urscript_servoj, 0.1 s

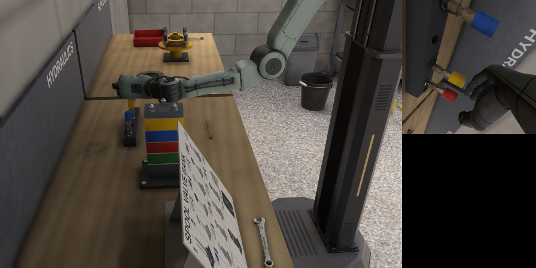R joints -10 22 63 -83 -56 7, 742 -114 150, 12 -97 -19, 99 12 0, 37, tips 19 28 149, 30 85 150, 8 84 150, -13 48 80. Torso joints 731. Base. Camera 600 1274 733, -8 -86 -50, -100 9 1
servoj([-0.1768, 0.3807, 1.0956, -1.4495, -0.9687, 0.1278])
rq_move(172)
set_thumb([0.019, 0.028, 0.149])
set_index([0.030, 0.085, 0.150])
set_middle([0.008, 0.084, 0.150])
set_ring([-0.013, 0.048, 0.080])
set_torso([0.731])
set_base([0.000, 0.000, 0.0000])

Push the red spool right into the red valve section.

servoj([-0.1767, 0.3868, 1.0622, -1.4670, -0.9656, 0.1609])
set_index([0.030, 0.084, 0.150])
set_ring([-0.013, 0.049, 0.079])
set_base([0.000, 0.000, 0.0003])
